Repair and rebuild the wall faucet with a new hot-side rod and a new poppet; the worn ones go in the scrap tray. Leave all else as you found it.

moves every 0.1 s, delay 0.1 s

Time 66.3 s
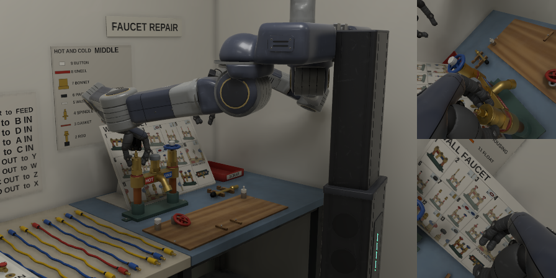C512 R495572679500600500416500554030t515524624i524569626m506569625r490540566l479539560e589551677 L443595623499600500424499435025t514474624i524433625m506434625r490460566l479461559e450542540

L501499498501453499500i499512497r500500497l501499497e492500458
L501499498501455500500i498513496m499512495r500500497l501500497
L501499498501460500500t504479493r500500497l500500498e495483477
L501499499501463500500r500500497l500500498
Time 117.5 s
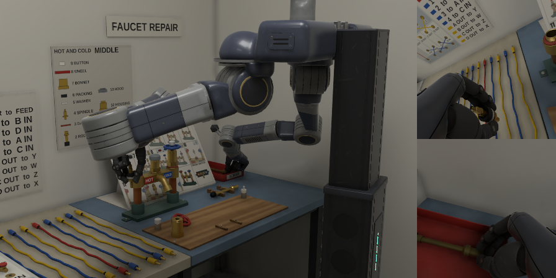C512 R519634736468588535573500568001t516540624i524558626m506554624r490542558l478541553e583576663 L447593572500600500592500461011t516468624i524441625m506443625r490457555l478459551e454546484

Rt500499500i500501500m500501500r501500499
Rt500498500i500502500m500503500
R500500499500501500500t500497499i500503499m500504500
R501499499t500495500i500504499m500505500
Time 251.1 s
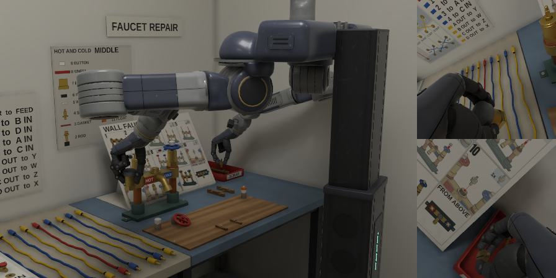C512 R509622727500600499414501551012t514533624i523559625m506560626r490543556l478542551e594544677 L447593572500600500592500462022t515472625i524435626m506435625r490457556l478458551e450527487

R492511516501504500500
hold
hold
hold
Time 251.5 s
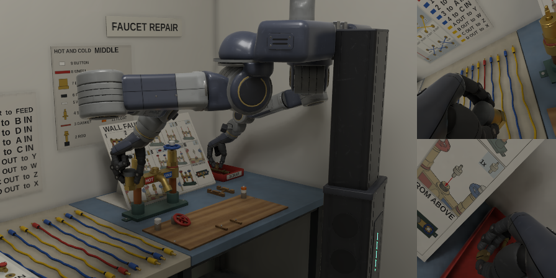C512 R507626732501600499416501554012t514533624i523559625m506560626r490543556l478542551e589546678 L447594572500600500592500462022t515472625i524435626m506435625r490457556l478458551e450528487

R500498499501500501500
R500499499
R500505498
R499513497
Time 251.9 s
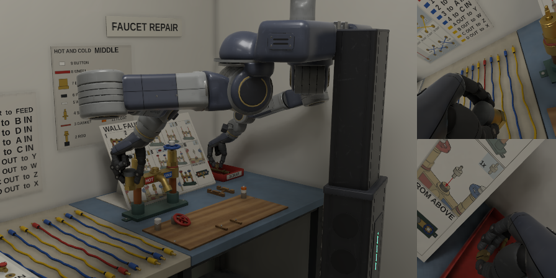C512 R507626732500600500416500554012t514533624i523559625m506560626r490543556l478542551e590547677 L447594572500600500592500462022t515472625i524435626m506435625r490457556l478458551e450528487

R498517496
R498514496
R500509498
R502506501
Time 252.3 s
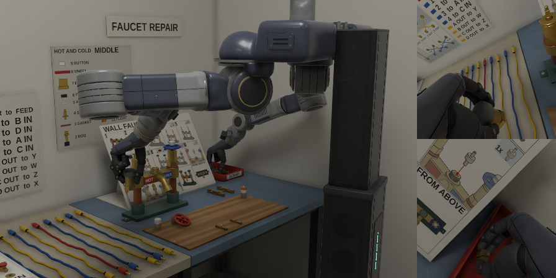C512 R506633731500600500416500554012t514533624i523559625m506560626r490543556l478542551e588551676 L447594572500600500592500462022t515472625i524435626m506435625r490457556l478458551e450528487

R503504503
R503505502
R502505501i500499500m500494498
hold
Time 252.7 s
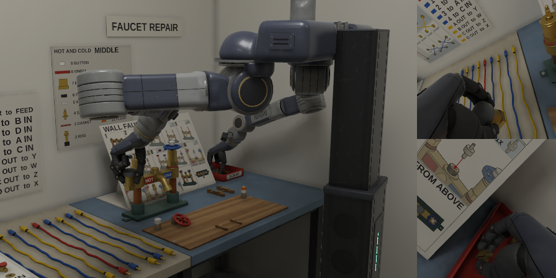C512 R507634732500600501416499554012t513533624i523559625m506560625r490543556l478542551e587553676 L447594572500600500592500462022t515472625i524435626m506435625r490457556l478458551e450528487

hold
hold
Lt500487496m500506497
R500500498500499500500t500504499m500497499
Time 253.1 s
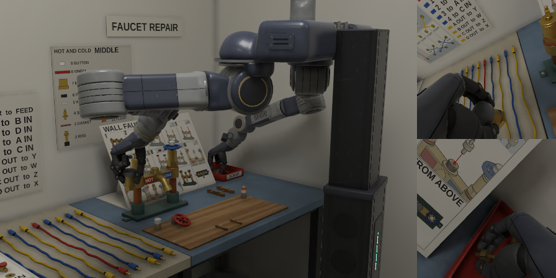C512 R507634732500600500416499554012t514533624i524559625m506560626r490543556l478542551e587553676 L447594572500600500592500462022t515472625i524435626m506435625r490457556l478458551e450528487

Rt499500500i500499500m500499500
Rt500498500i500502500m500501500
Rt500498500i500504500m500503500
R501498499t500497500i500505500m500504500
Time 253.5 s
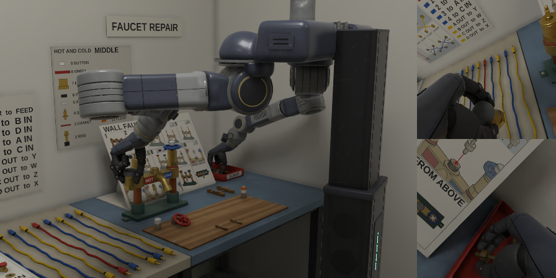C512 R507635732500600500416500554015t513530624i524561625m506561626r490543556l478542551e587554676 L447594572500600500592500462022t514472624i524435625m506435625r490457556l478458551e450528487

R501496499t501493500i500508500m500508500r500499502l500499501
R501488499500501500500t501495500r501497503l500499503e500490504
R501476499r500498506e504482505
R501469497500500500500t501499500i500502500r500499504l501499505e508479504
